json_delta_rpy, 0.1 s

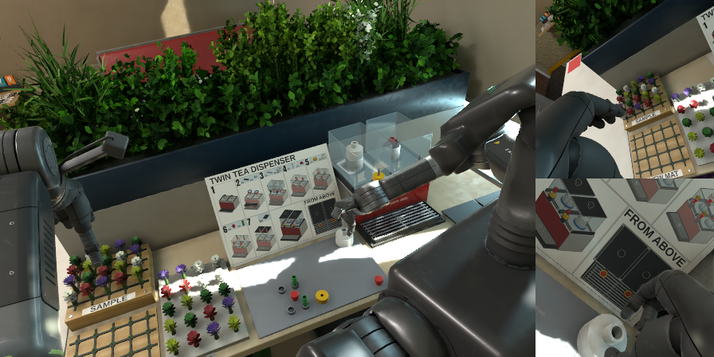R 511 -167 866, 3 0 -100, 99 -13 3, 22, tips 15 21 124, 15 72 125, 7 44 74, -10 40 66, -22 39 60. L 378 464 1313, 0 0 -100, -100 0 0, 96, tips 15 12 123, 21 -106 124, 4 -106 125, -13 -107 122, -28 -104 102. Base. Camera -143 393 1670, 74 -36 -56, -51 -85 -13

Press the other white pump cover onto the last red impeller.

{"right": {"position": {"x": -0.2, "y": -0.2, "z": -0.7}, "grip": 0.22}}
